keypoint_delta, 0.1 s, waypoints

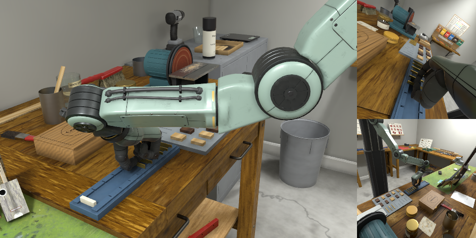R -109 439 711, -2 99 17, 63 -12 77, 0, tips 23 47 128, 26 63 131, 8 54 76, -13 52 67. Base. Camera 463, -1 41 91, 100 2 0

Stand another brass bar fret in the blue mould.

R502501497500500501500500501t502510495i501491494m500500500r500499501 B500500500
